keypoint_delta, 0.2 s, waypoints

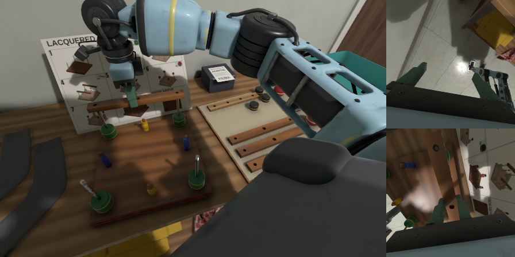R -171 309 405, 0 100 0, -25 0 97, 27. L -535 307 -289, 0 100 0, 78 0 63, 110. Base. Head -39 47. Camera 463, 0 73 68, 100 0 0

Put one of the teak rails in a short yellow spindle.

R500522500493500526507500474 L500500500 B500500500 E500500
